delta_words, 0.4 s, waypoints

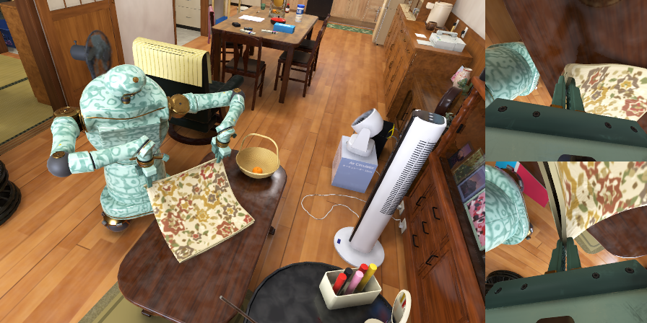R -342 924 963, -2 100 2, 60 2 -80, 5. L -48 934 1183, -15 98 16, 58 21 -79, 4. Camera 1598, 5 62 78, 100 -9 0

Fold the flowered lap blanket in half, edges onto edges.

R right 5 up 34 away 39 tipaway 1 cw 5 tipleft 2 close 5 L right 25 up 23 away 13 tipaway 1 cw 5 tipleft 3 close 4
